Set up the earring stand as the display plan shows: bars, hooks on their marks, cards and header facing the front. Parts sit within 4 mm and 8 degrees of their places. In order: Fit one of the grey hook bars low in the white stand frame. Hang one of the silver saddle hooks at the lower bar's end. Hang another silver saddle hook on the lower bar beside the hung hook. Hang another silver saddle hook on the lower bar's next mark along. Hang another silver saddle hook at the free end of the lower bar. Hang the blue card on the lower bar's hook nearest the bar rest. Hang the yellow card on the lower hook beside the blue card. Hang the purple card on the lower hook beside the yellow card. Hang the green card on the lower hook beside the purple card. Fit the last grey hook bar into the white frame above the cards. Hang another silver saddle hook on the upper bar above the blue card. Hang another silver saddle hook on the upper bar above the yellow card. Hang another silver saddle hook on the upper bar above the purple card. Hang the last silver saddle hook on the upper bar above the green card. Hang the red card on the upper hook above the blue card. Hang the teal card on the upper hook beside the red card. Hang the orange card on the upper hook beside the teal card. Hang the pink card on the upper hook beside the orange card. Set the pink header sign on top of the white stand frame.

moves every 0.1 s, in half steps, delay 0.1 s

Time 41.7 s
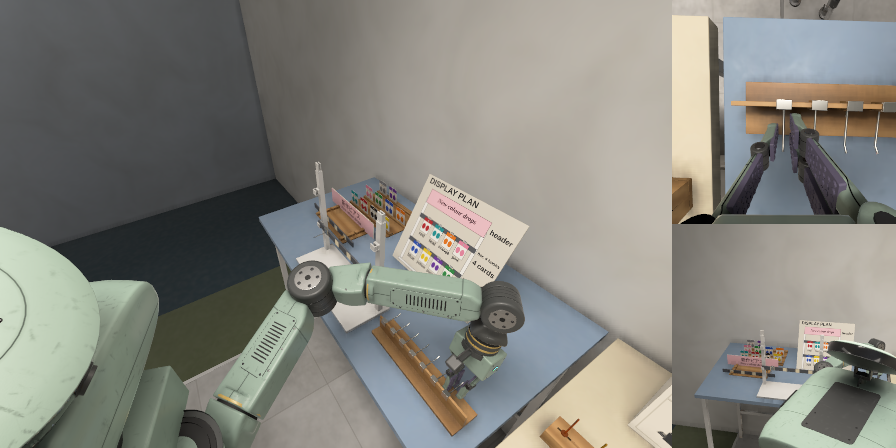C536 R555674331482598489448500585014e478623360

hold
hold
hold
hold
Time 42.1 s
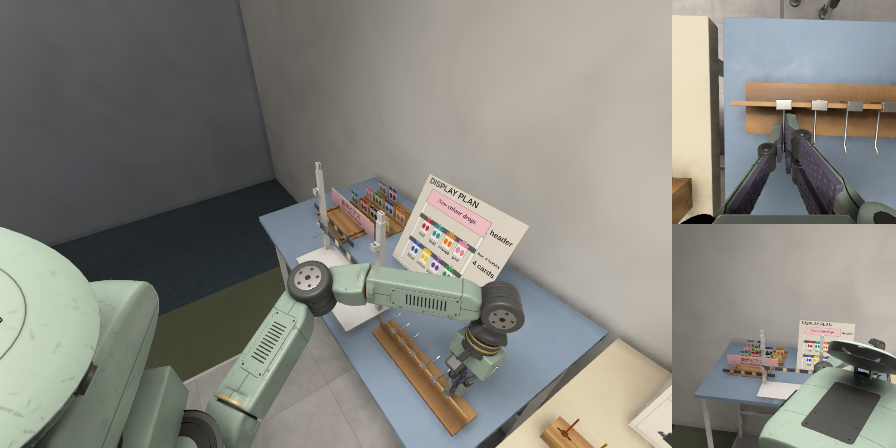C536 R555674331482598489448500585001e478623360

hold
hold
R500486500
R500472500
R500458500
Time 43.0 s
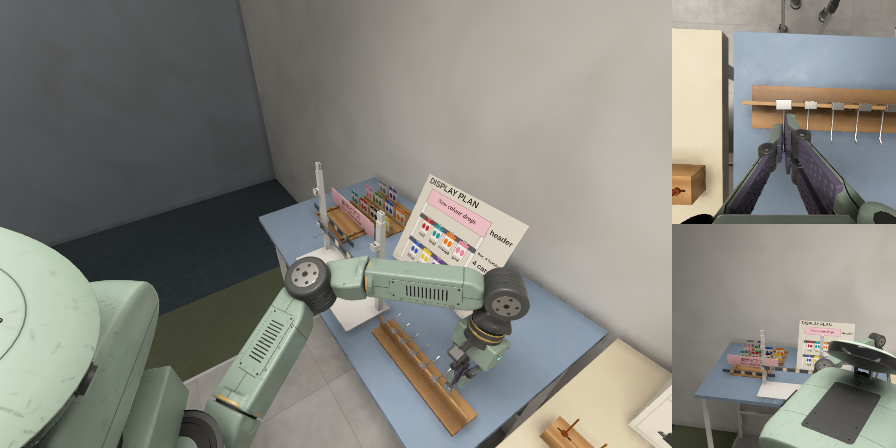C536 R553663332484598489444500583001e475617360

R436468556507440493500e399466528
R424470564507430491500e381464526
R420472565505426491500
R421472562505428493500
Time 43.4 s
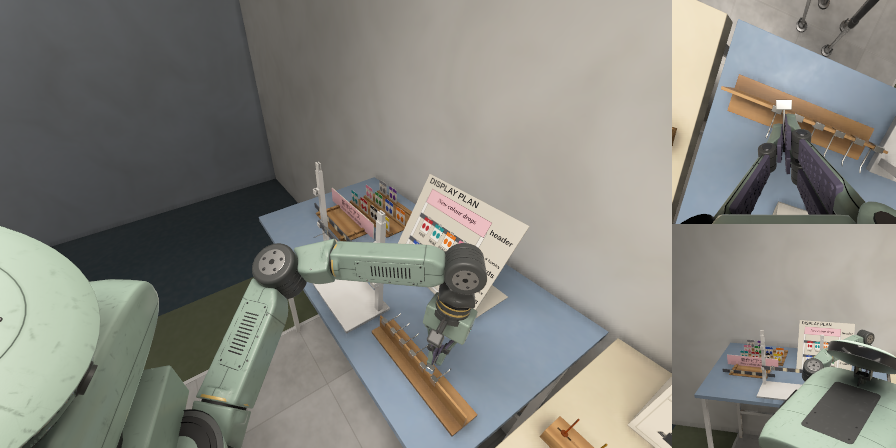C536 R542658342493599490418500557001e459612364

R421472560505428495500
R417468559505426495500e395496501
R417466559505424495500e396500495
R421466560503426494500e405492487
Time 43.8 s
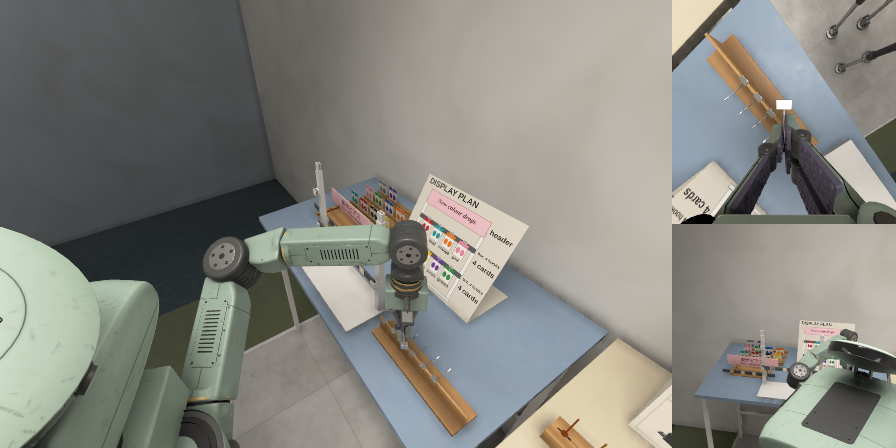C536 R523651356505600493400505501001e429608365

R423466562503426496500e415504488
R426470566501426494500e423510487
R431474573499426494500
R434476580499424494500
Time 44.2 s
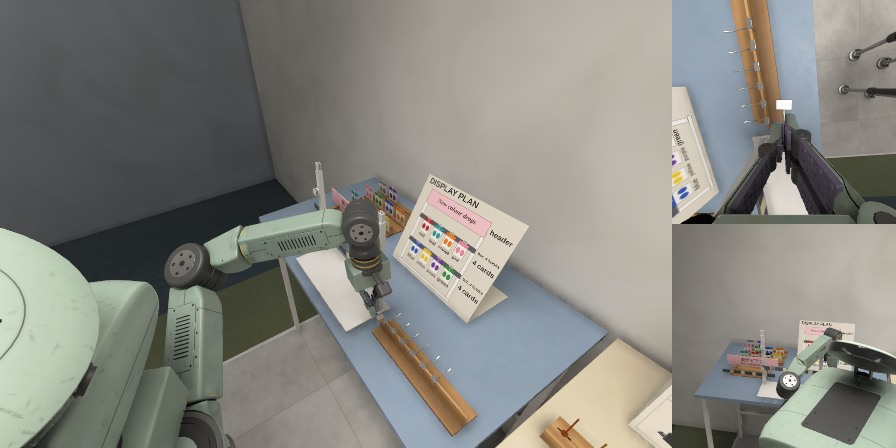C536 R509645367510599498410508457001e416609363

R438478584497424493500e451510487
R445484589497426493500e464518495
R450490594495426495500
R454492599493424495500
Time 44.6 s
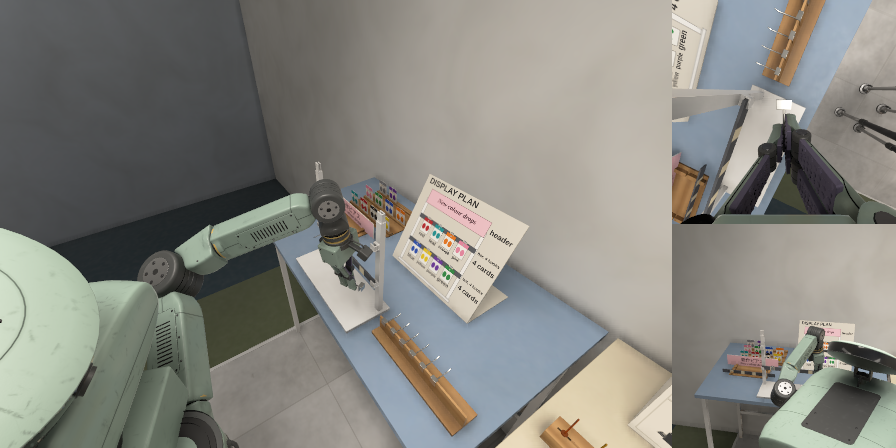C536 R496640384515599503446511417001e405610360

R458494599493424493500
R459498603493422493500
R463500602495424495500
R468500598495428495500e519506511
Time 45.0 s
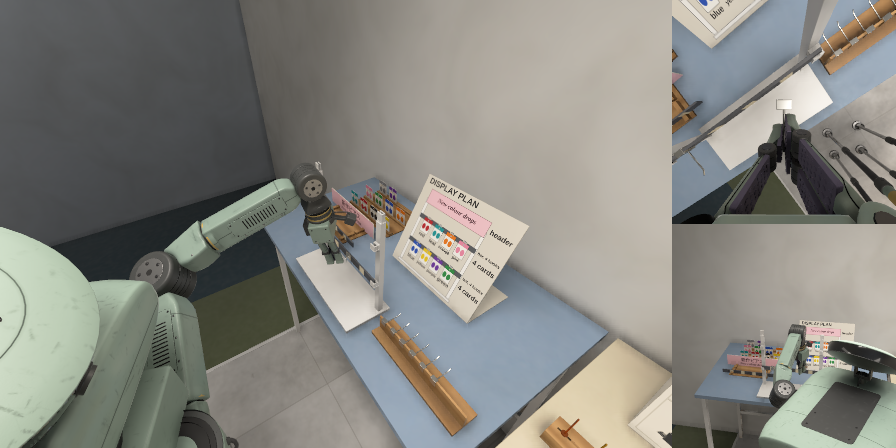C536 R486639407517598506504505400001e403608359

R473504591495432495500e526518518
R480510570494448497500e522518515
R489514549498466498500
R501518524500484500500
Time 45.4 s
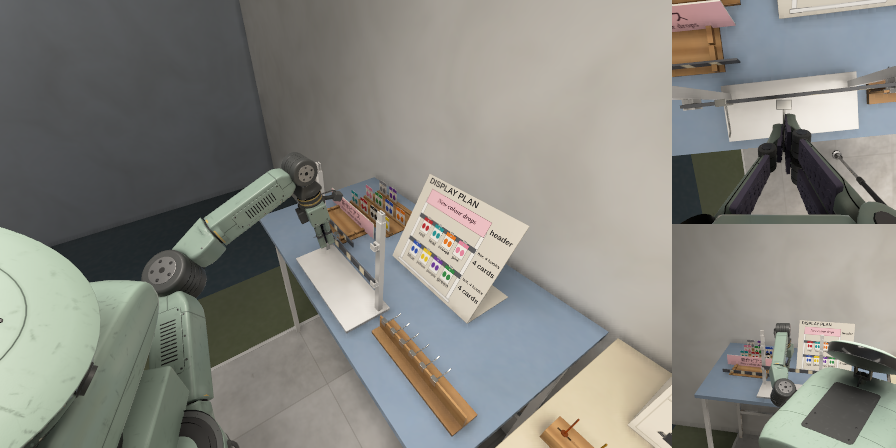C536 R481640423517598508543500410001e407611361

R507524509
R508518503
hold
hold
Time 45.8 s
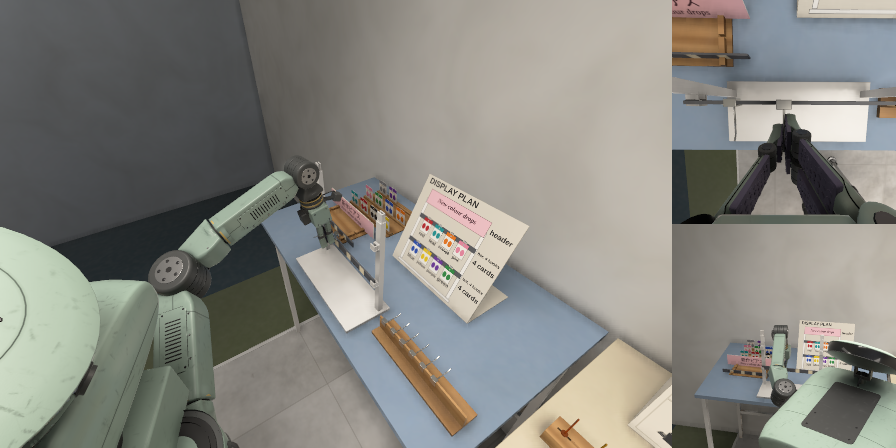C536 R481644426516598509550500413001e409612362

R500500498
hold
hold
hold
R500502500502500500500
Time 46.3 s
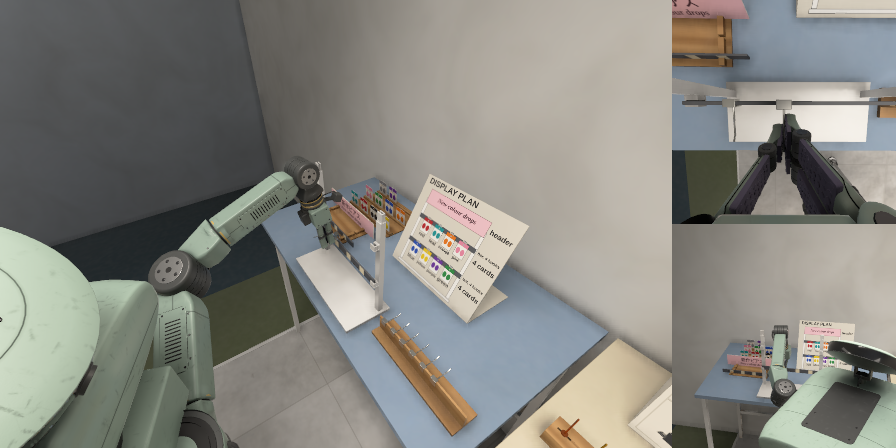C536 R481644426516598509549500413001e408612362

R500506500506500501500
R500510500506500503500
R500510500
R502508500
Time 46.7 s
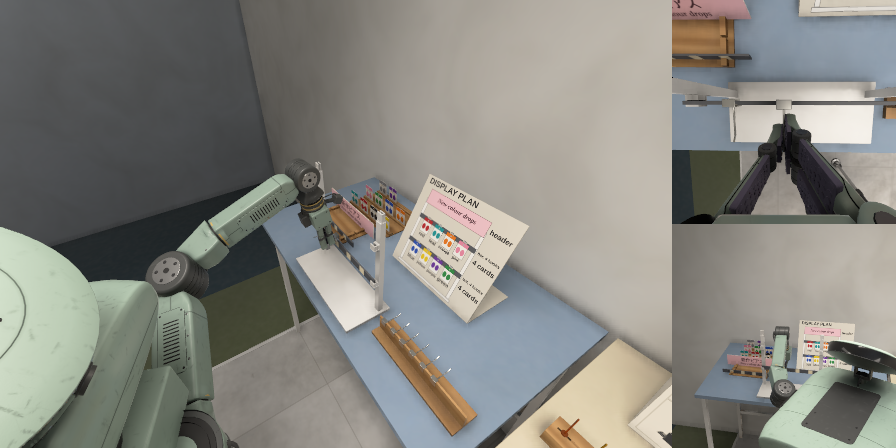C536 R481645426515598512549503413001e407612362

R502506500
R504506501
R502508500
R500510500
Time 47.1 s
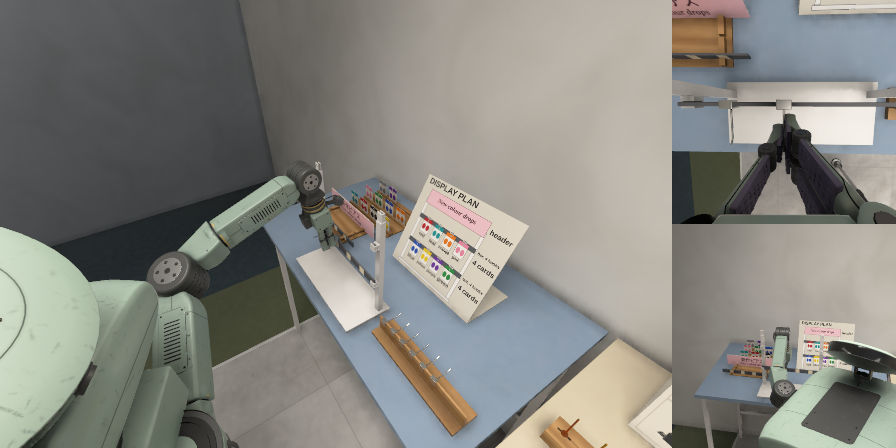C536 R482647426515598512549503413001e407613362

R498510500
R500510500
R500510500
R500512500
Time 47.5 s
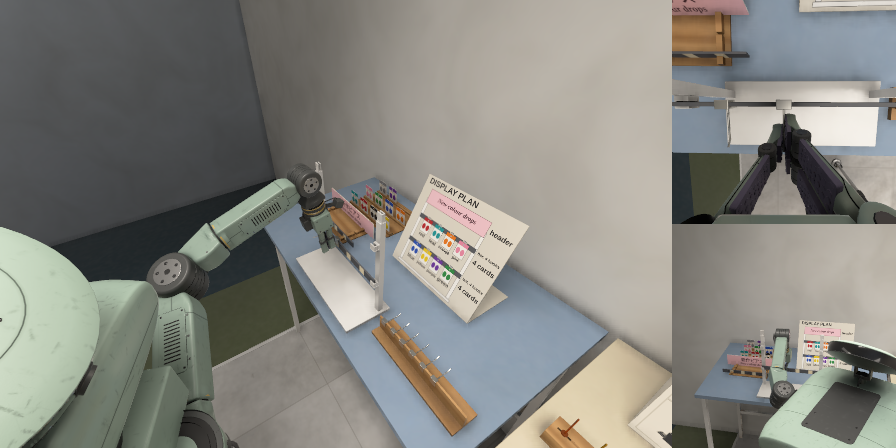C536 R482649426515598512549503413001e407614362

R498512500
R498508500
hold
hold
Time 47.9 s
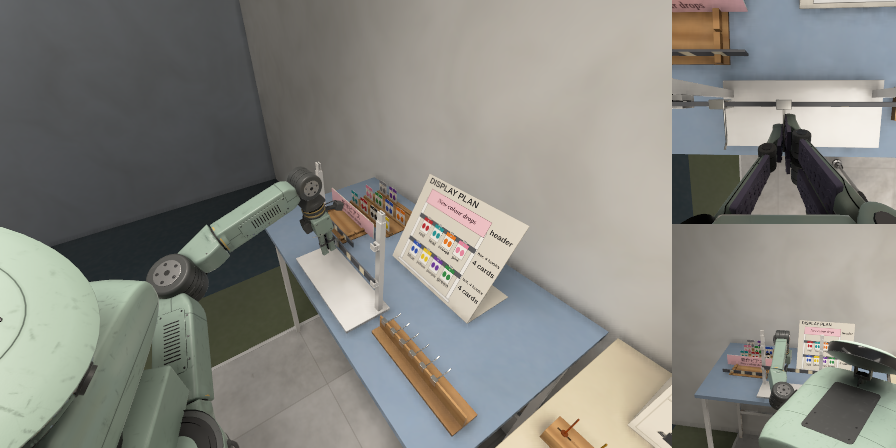C536 R482651426515598512549503413001e406615362

hold
R498500500500500500510
R498500500500500500508
hold
hold
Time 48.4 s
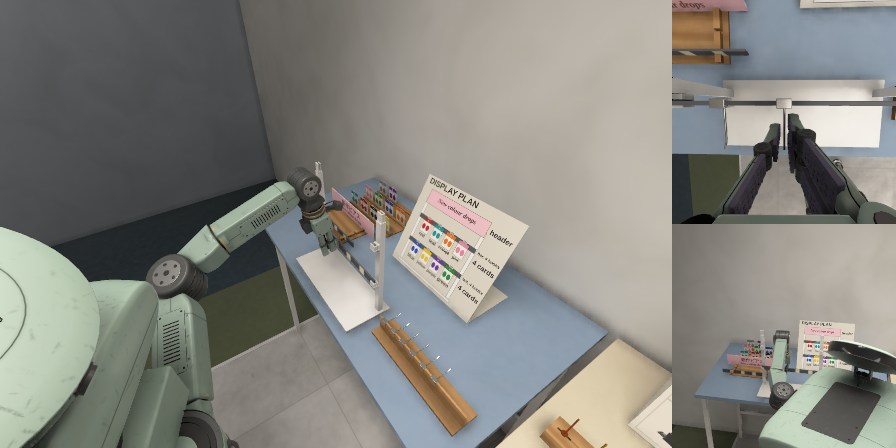C536 R481651426515598512549503413014e406615362

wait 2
R500492498
R498480498
R495462495
R491448493
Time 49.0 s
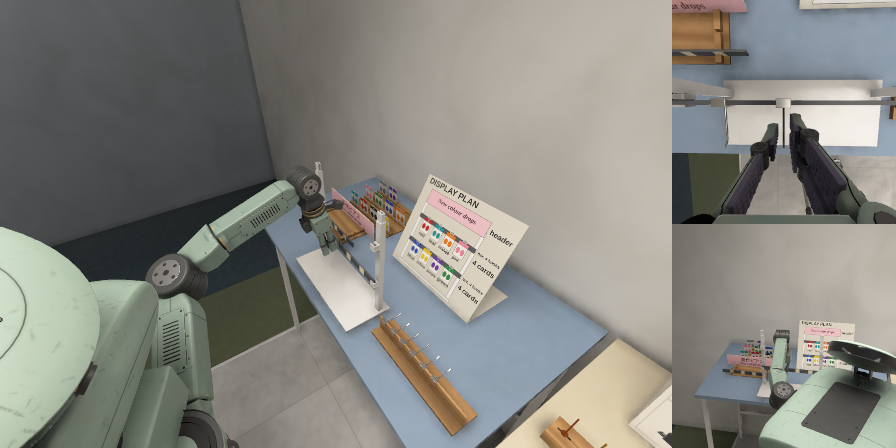C536 R481648425515598512549503413014e406613362

R493448489500502500500
R498464486500508502500
R506484471501524504500
R517494448503542507500
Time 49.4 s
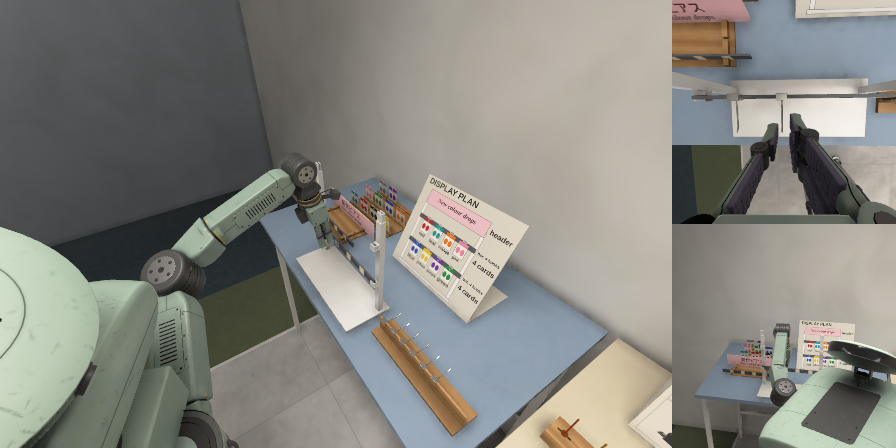C536 R480639423515598511546504411014e406610360

R524498427503560508500
R530502415503570510500
R533504410503576510500
R537502406503578510500
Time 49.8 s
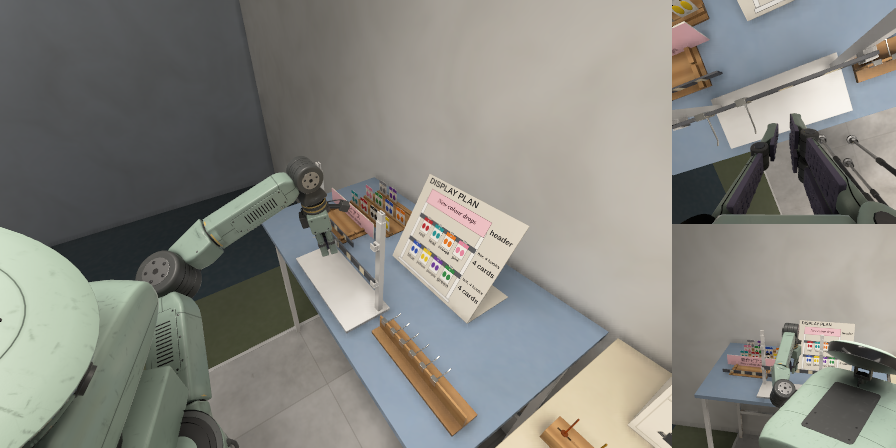C536 R485639408513599508505508400014e404610360

R537502406503578510500
R539500409503576510500
R543500409501578510500
R547502410499578510500
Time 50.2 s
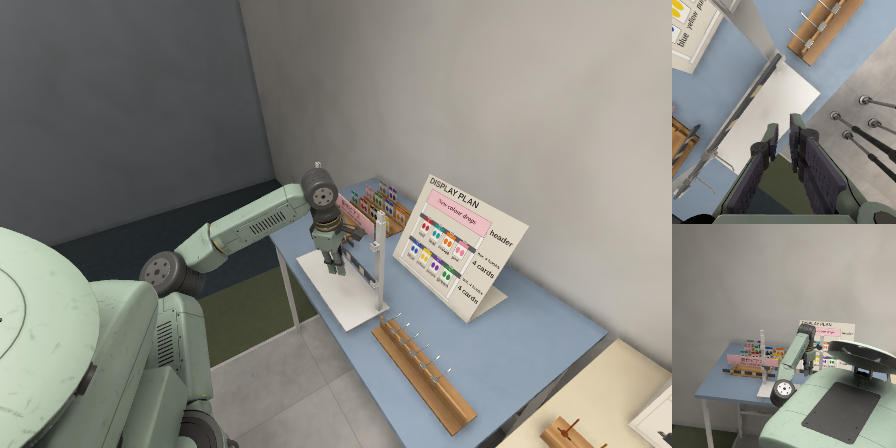C536 R492639391510599506458509410014e406611361

R552506414499576510500
R556510421499576510500e558504518
R559516426497576510500e559484508
R564524432495576509500e565488509
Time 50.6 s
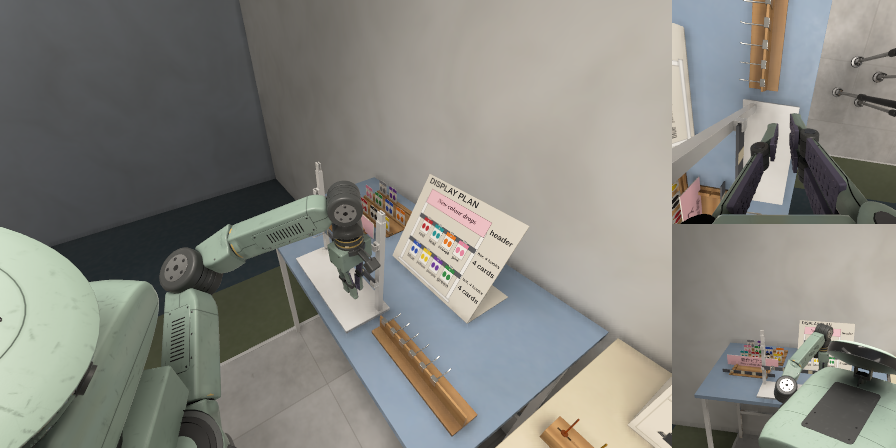C536 R504640372504600501413504451014e419610365

R569530439493576507500e579504515
R573534444491574507500
R576536446491574507500e590510509
R578534446491576507500e593500499
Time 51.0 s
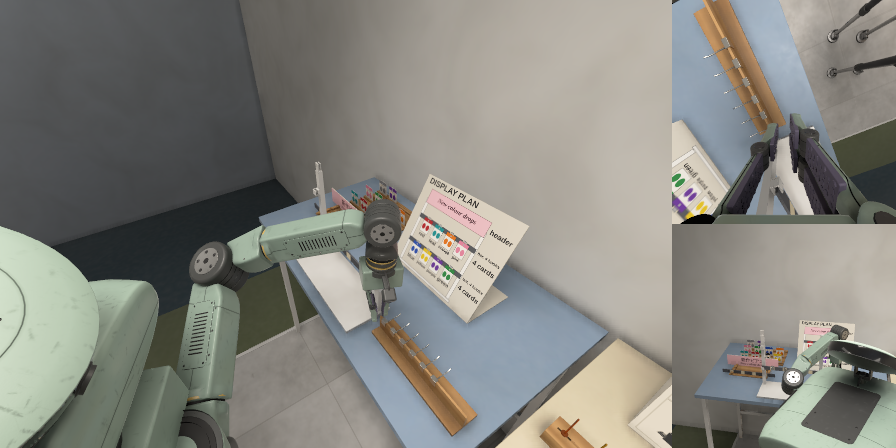C536 R516646361498600497400498496014e431612367

R580532447489574505500e597510498
R580530447489574505500e602518494
R582530447487574504500e601506484
R584530445487574504500e600506476
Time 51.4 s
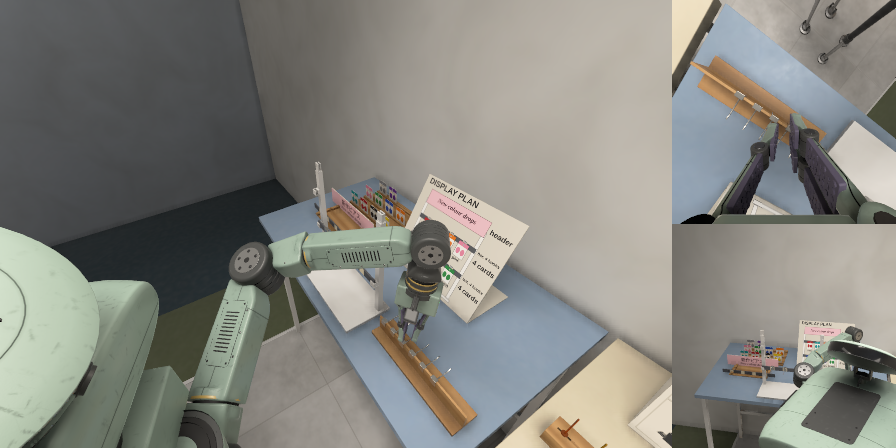C536 R534653349489599492416495554014e457614365

R576532450488568502500e594516477
R560540460490554501500e568512479
R538540475492534499500e543502484
R518538488496516499500e515504494
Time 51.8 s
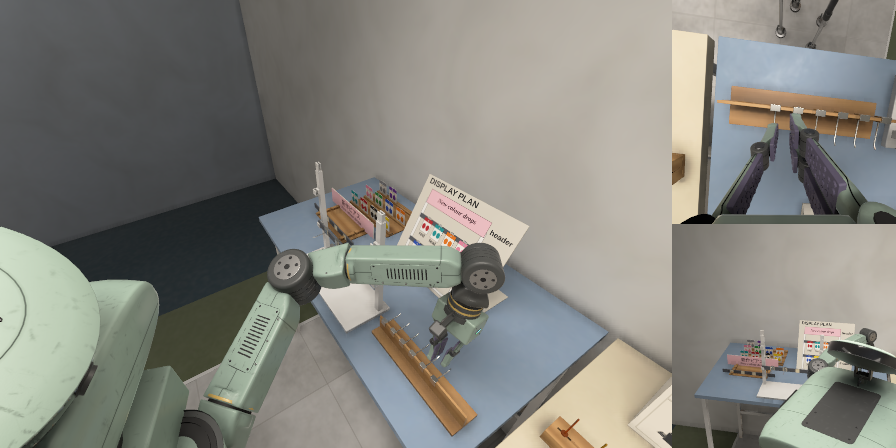C536 R549661339482598490447499585014e473615361

R504526499
R500514502500500498500
hold
R500500500
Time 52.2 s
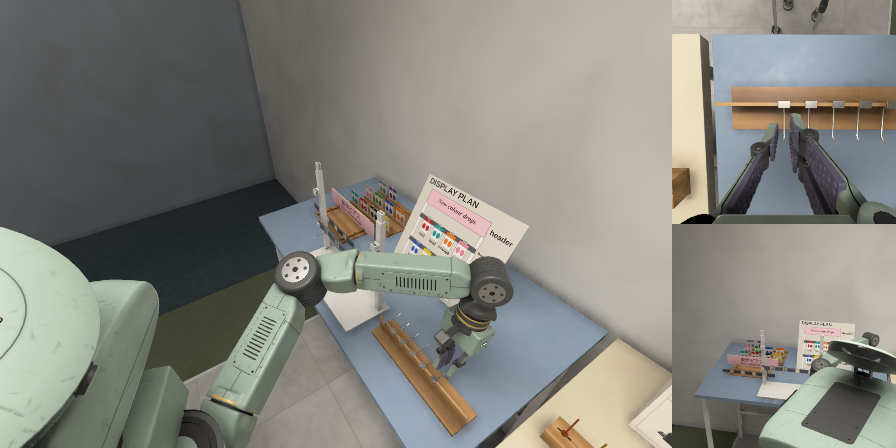C536 R550665339482598490450500587014e473616361

hold
hold
R500508500500498500500
R500516500500496500500
R500530502
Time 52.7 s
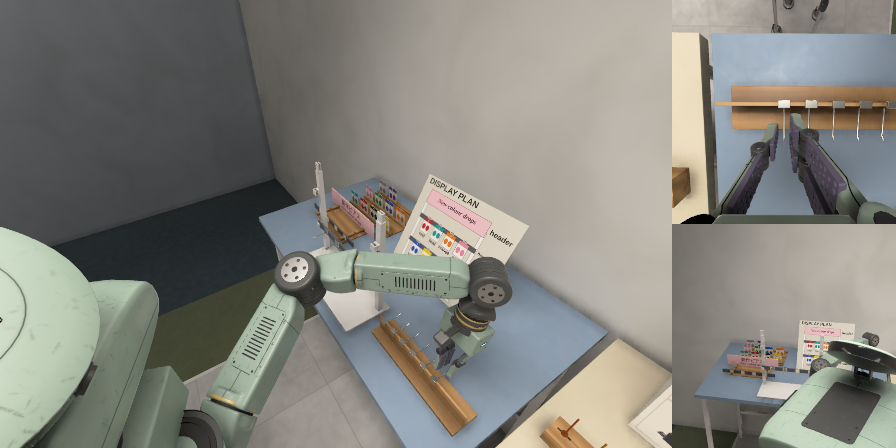C536 R550666338482598489449500586014e473617361

R500536500500498500500
R500534500
R500524500
hold
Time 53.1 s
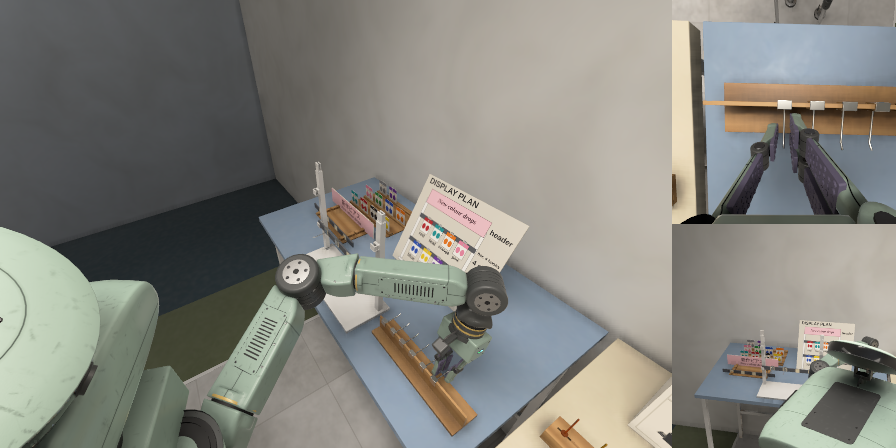C536 R550672338482598489448500586014e473620362

R500504500
hold
R500500500500500500486
hold
hold
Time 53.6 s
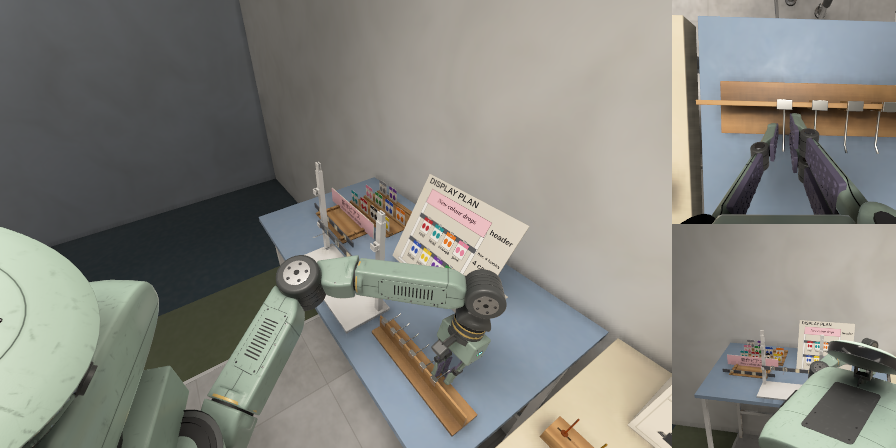C536 R550674339482598489448500586013e472620362

hold
hold
hold
hold
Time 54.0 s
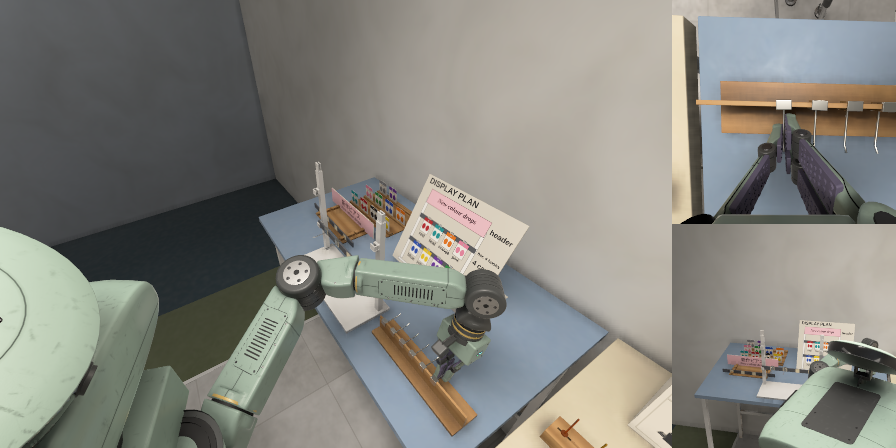C536 R550674339482598489448500586001e472620362

hold
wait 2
R500488500
R500474500
R500458500
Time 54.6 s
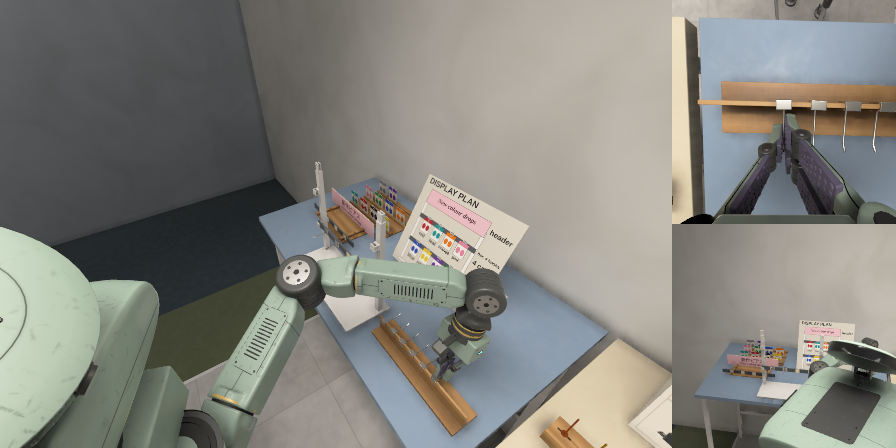C536 R550671339482598489448500586001e472619362

R498454502500498500500
R489456507502488498500
R477464517504476499500
R459472531507456495500
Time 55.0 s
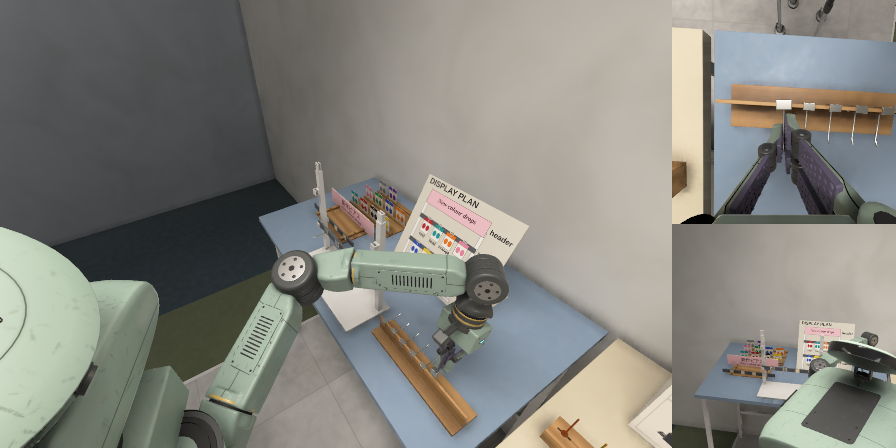C536 R548663340484598490441499581001e469615362

R444474543507440493500
R433478547507432493500e399466514
R432478549507428495500
R433480545507426495500
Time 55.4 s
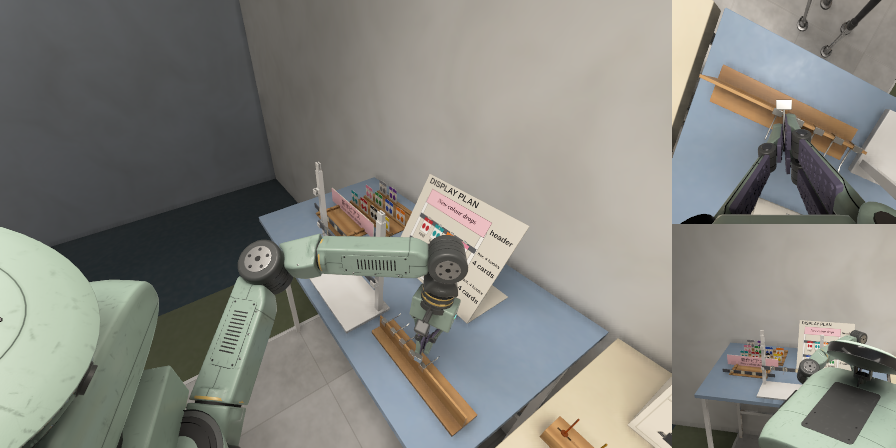C536 R537658348493599490415499552001e455610365

R433478545507424495500e406496507
R433476545505426495500e412508506
R433478547505426497500e419518505
R433478545505426497500e422504495
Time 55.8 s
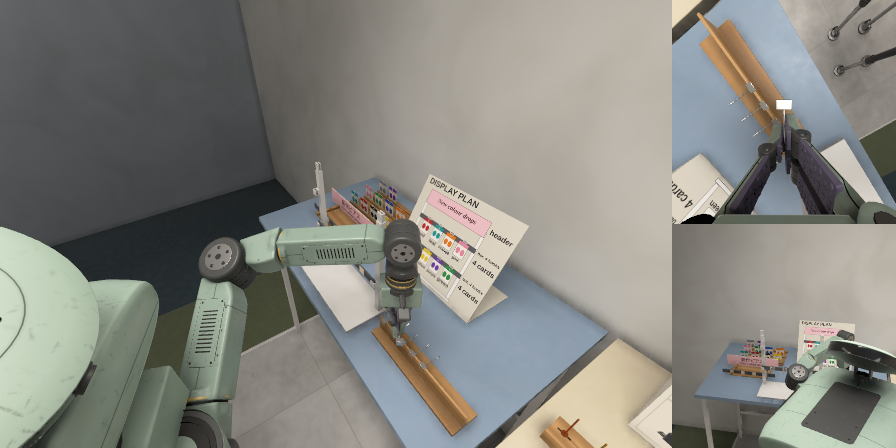C536 R521653359503600494400502494001e431608366

R433476545505426497500
R432472551503424496500e424492483
R434474553501424494500e429508486
R435476558499424494500e432504482
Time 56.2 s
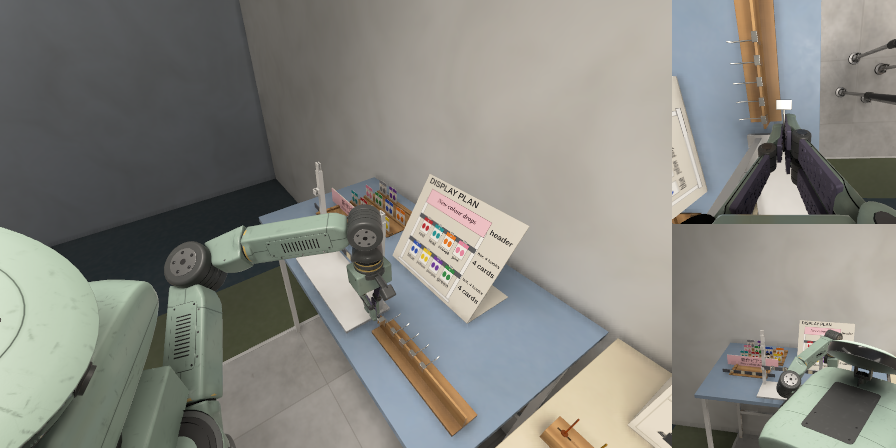C536 R509648367508600498413506450001e419607363

R437476560499424494500e435496477
R442476565499424492500e448510485
R450480568497426492500e459512488
R457484573495424493500e469500488
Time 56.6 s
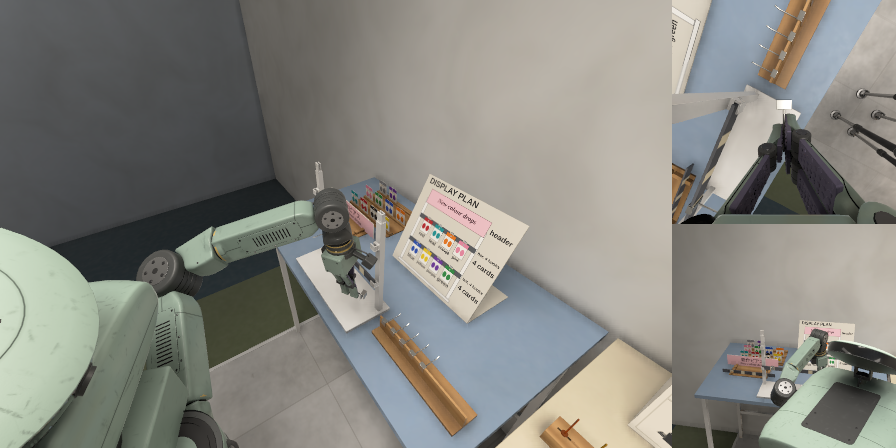C536 R496643381514599503457509410001e404610359

R463484574493424493500
R473486575495426493500e494500497
R481490578495424493500e507512507
R489494577495426493500
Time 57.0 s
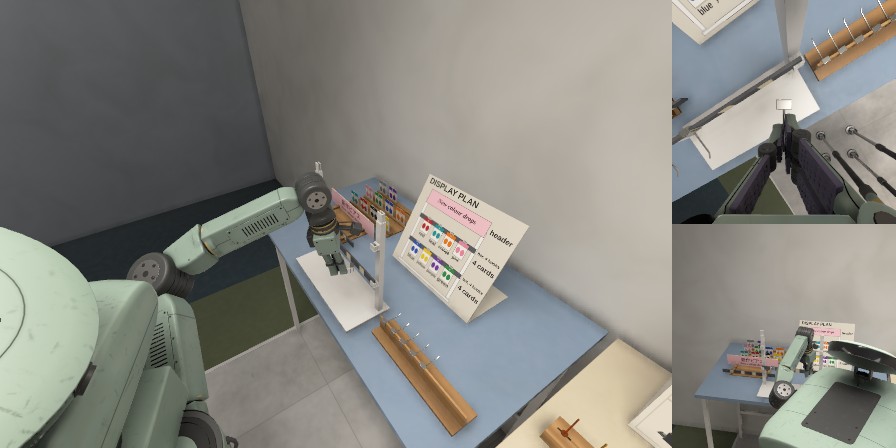C536 R490641395516599506504505400001e401609358

R494496574495432495500
R500500559497448495500
R503508537498468498500
R507518521500484498500
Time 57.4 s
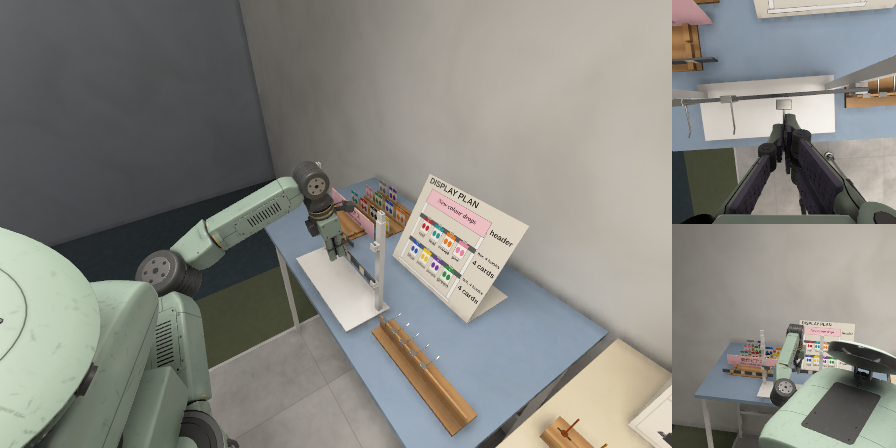C536 R489641409516598509548500412001e406609360

R509522509
R506518503
hold
hold
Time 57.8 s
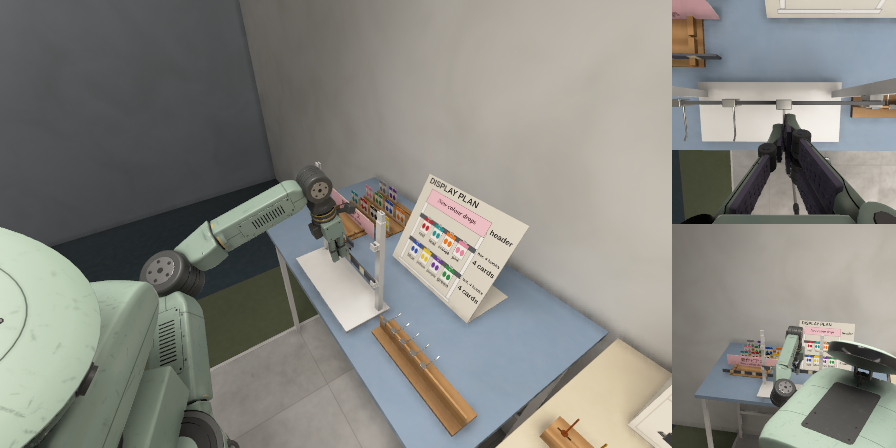C536 R490644411516598510550500413001e406610360

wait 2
R500502500
R500506502504500503500
R500508502505500505500
R500508500
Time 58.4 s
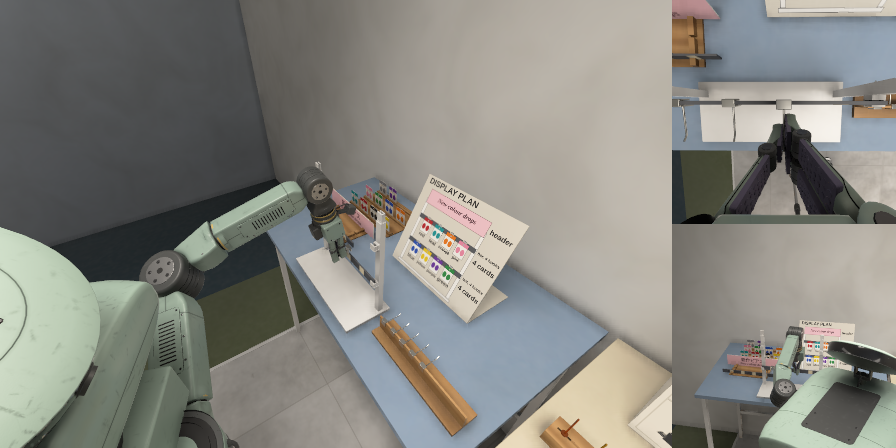C536 R490645411515598511549502413001e406610360

R500508500502500500500
R502508502
R504508503
R504506501
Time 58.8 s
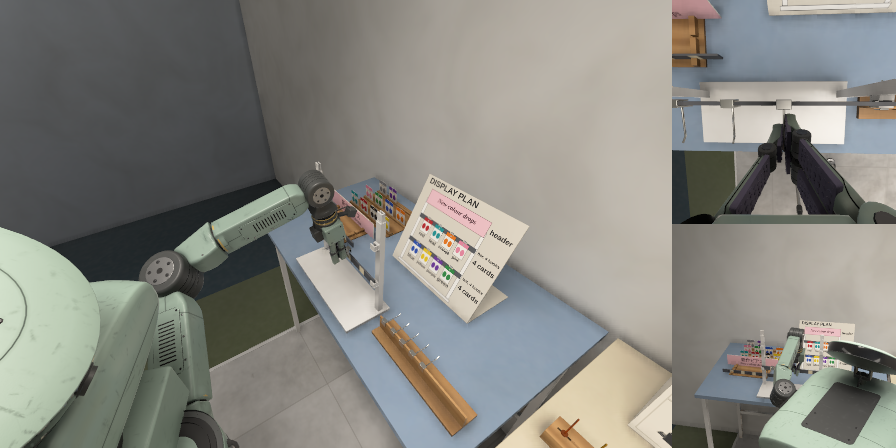C536 R490646411515598512549504413001e406610360

R500508500
R498510500
R498512500
R500512500
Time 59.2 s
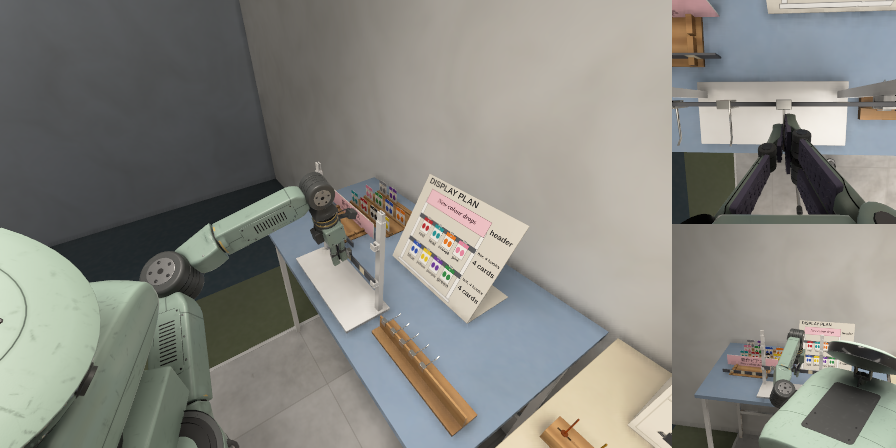C536 R490648411515598512549503413001e405611361

R500510500
R498510500
R498508498
hold
